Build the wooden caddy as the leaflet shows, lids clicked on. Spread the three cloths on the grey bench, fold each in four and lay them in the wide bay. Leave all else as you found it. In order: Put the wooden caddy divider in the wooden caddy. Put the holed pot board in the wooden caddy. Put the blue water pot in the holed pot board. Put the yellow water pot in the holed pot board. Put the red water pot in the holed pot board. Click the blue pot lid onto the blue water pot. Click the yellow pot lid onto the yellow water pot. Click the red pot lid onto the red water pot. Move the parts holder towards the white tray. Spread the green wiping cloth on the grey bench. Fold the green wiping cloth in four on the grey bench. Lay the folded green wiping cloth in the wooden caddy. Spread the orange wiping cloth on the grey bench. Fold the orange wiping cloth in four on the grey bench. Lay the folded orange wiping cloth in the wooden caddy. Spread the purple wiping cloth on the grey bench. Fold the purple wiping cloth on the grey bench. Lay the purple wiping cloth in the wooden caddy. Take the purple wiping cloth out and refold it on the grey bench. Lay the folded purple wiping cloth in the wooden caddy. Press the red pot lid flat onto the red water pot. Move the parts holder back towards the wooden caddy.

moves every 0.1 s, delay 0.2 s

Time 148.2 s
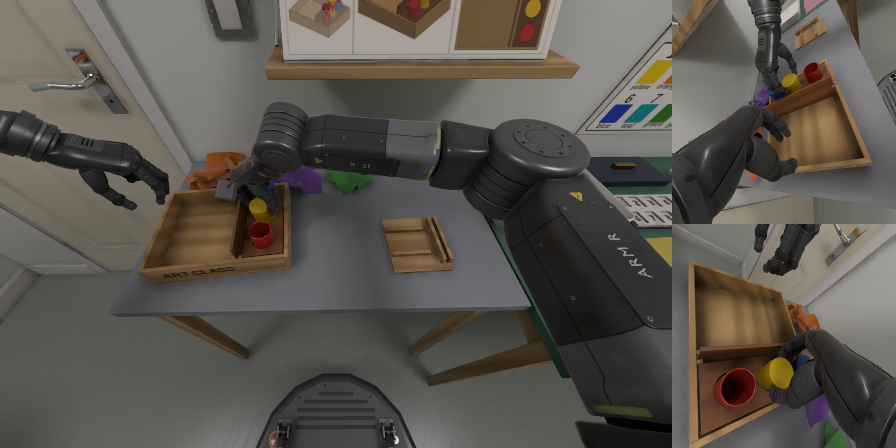C552 R457595340501600505417498555048t514514624i524576625m507577625r489543556l478542551e554547308 L405583332500600500409500459035t515478624i524429625m506428625r490460566l478461559e364551252 E500542

Rt501500500r500499504l501497505
Rr501497504l501499504
Rm499500500r501498504l500500503
hold
Rr500500502
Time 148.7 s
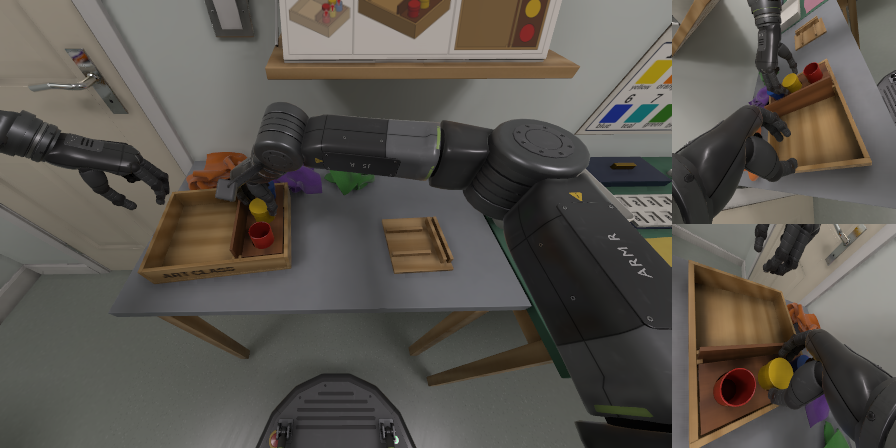C552 R457595340501600505417498555053t515512624i524581625m507581625r490540562l478540556e554547308 L405583332500600500409500459035t515478624i524429625m506428625r490460566l478461559e364551252 E500542

Rr499501502l501499502
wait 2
R501494499
R501490499
R501488499
R501488499
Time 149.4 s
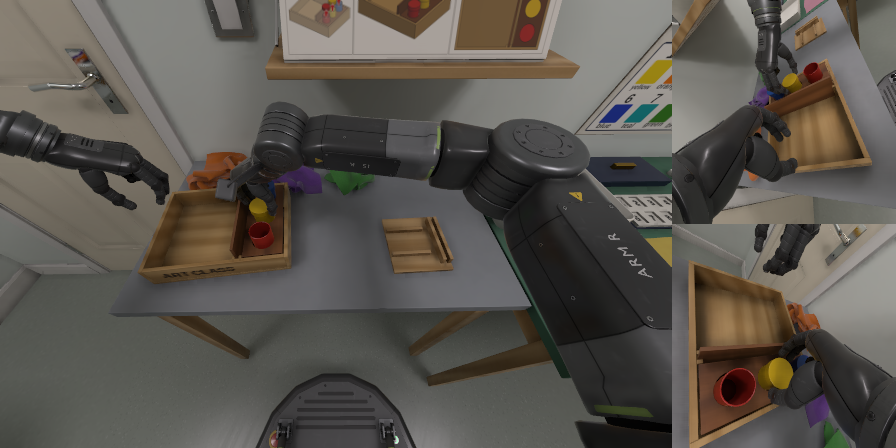C552 R457594340501600505417498555053t515513624i524581625m506581625r490540566l479539559e554546308 L405583332500600500409500459035t515478624i524429625m506428625r490460566l478461559e364551252 E500542

R501488499
R501489499
R501493499
R501496499
hold
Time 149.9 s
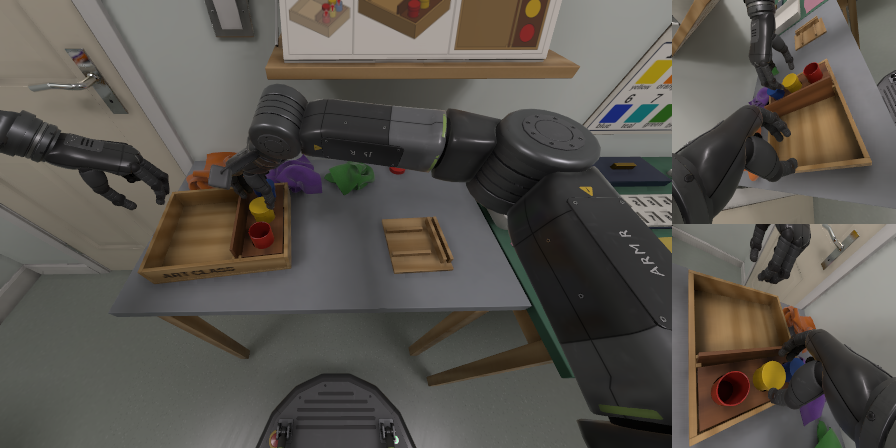C552 R457589340501600505417498555053t515513624i524581625m506581625r490540566l479539559e554543308 L405583332500600500409500459035t515478624i524429625m506428625r490460566l478461559e364551252 E500542

hold
R510499498500503500500t500497500i500503500m500503500
R520499498499506501500t500496500i500504500m500504500
R531499498498509501500
R538500498498511501500
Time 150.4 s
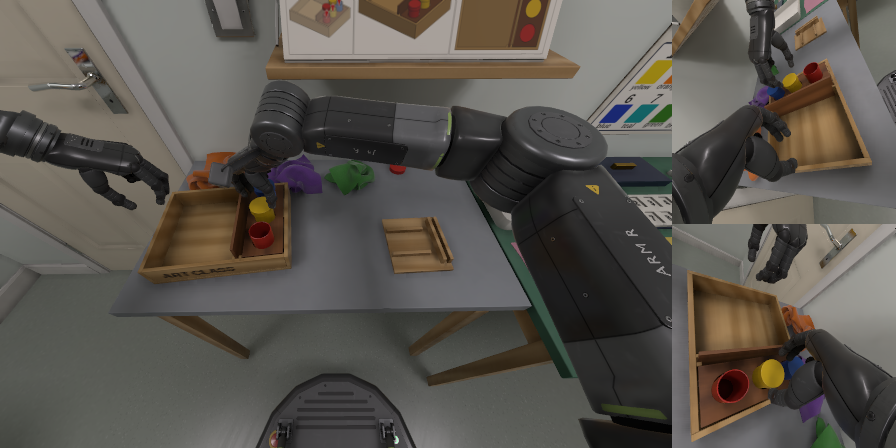C552 R458588340501600505417498556055t515512624i524582625m506582625r490540566l479539559e555543308 L405583332500600500409500459035t515478624i524429625m506428625r490460566l478461559e364551252 E500542

R540501498498513501500
R538501498498513501500
R535501498498513500500
R534501500498514500500
R533503501499515500500
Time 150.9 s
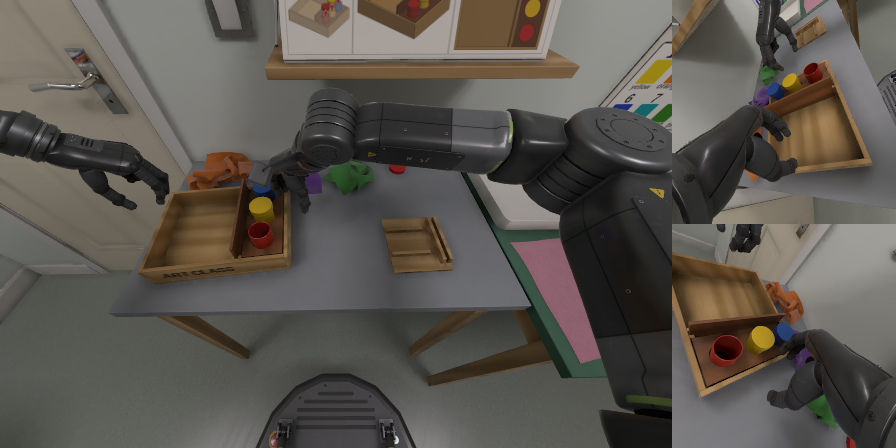C552 R475589339500600502430499572061t515509624i524585625m506585625r490540566l479539559e571542306 L405582332500600500409500459035t515478624i524429625m506428625r490460566l478461559e364551252 E500542

R532504503499516500500
R531504505500516500500
R530504508500516500500
R530505510500517499500
R529507511500517499500
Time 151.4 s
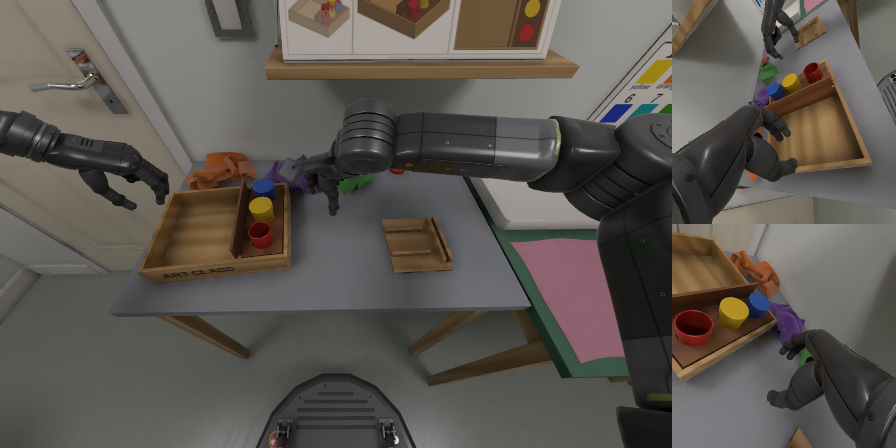C552 R493591341499600500455499589061t515509624i524585625m506585625r490540566l479539559e583542303 L405583332500600500409500459035t515478624i524429625m506428625r490460566l478461559e364551252 E500542

R528507512500516500500
R528507514500516500500
R527506515500517500500
R526506515500517500500
R525507515500517500500
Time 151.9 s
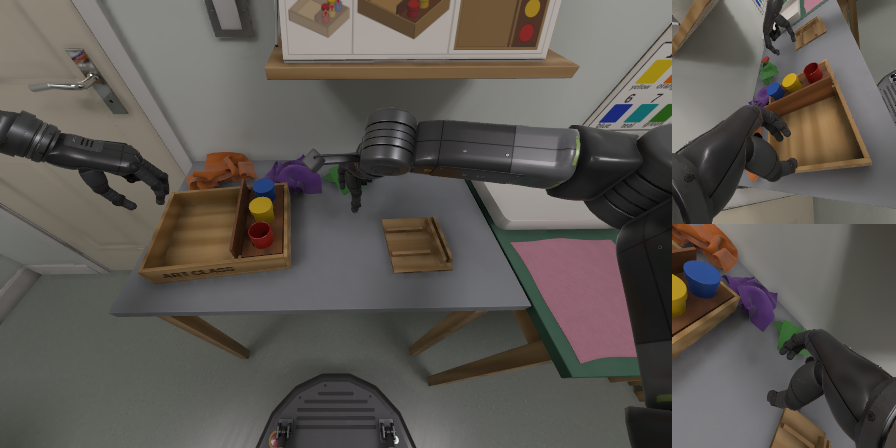C552 R508595348500600500483500599061t515509624i524585625m506585625r490540566l479539559e589544300 L405583332500600500409500459035t515478624i524429625m506428625r490460566l478461559e364551252 E500542

R526507516500517500500
R526507517500517499500
R526507519500516499500
R525508521500516500500
R524507522500517500500
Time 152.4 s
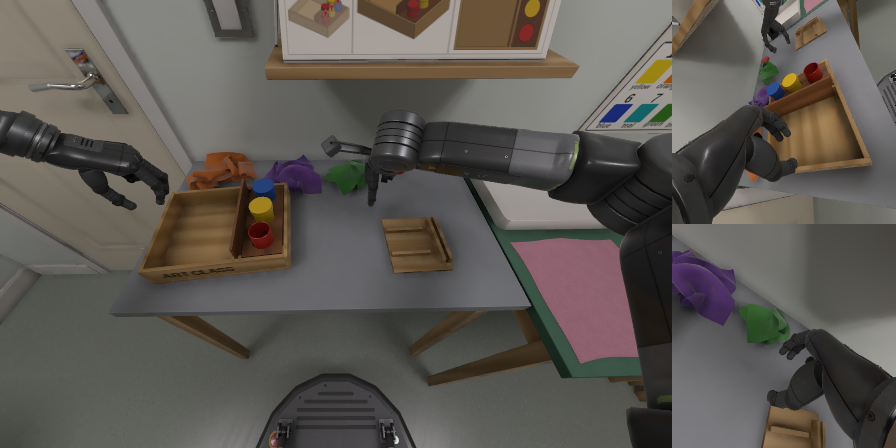C552 R521599356500600500514500599061t515509624i524585625m506585625r490540566l479539559e591546299 L405583332500600500409500459035t515478624i524429625m506428625r490460566l478461559e364551252 E500542

R523507523500517500500
R523507525501516500500
R522508526501516500500
R521507527500517500500
R519506528500515500500
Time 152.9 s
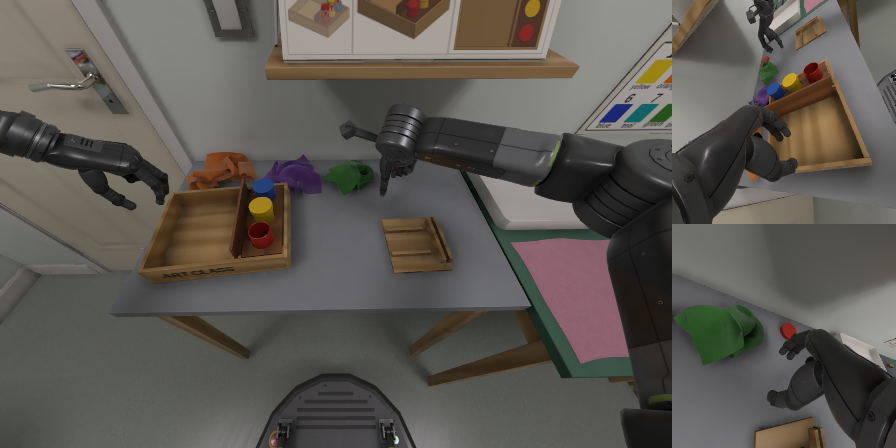C552 R533603369499600500542500591061t515509624i524585625m506585625r490540566l479539559e589548300 L405583332500600500409500459035t515478624i524429625m506428625r490460566l478461559e364551252 E500542

R517505530501513500500
R516505532501511499500
R516504533500509499500
R514504535500507500500
R512505534501507500500
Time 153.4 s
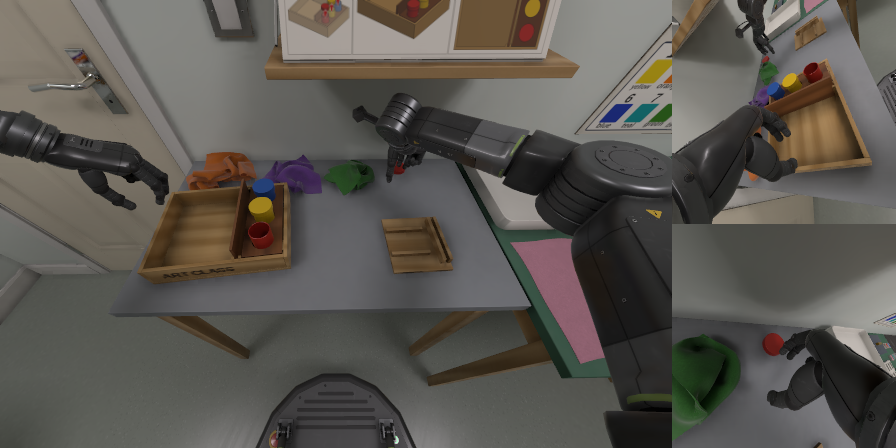C552 R542607385500600499563501578061t515509624i524585625m506585625r490540566l479539559e580551304 L405583332500600500409500459035t515478624i524429625m506428625r490460566l478461559e364551252 E500542

R509507526
R505507516
R503504507
hold
hold
